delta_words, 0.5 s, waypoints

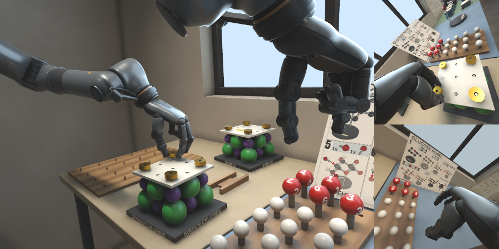R 162 86 332, 0 100 0, 97 0 22, 40, tips 17 8 124, 27 84 125, 6 44 75, -13 40 67. L -50 198 638, 0 100 0, -98 0 18, 18, tips 17 -28 123, 25 -62 125, 6 -63 125, -14 -43 56. Base. Camera 329, -2 20 98, 100 8 0

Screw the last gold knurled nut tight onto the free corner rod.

R right 0 close 1t500500500i500500500m500500500r500500500 L down 1 away 3 cw 44 close 16t503483495i499509496m500509496r500500500 B500500500
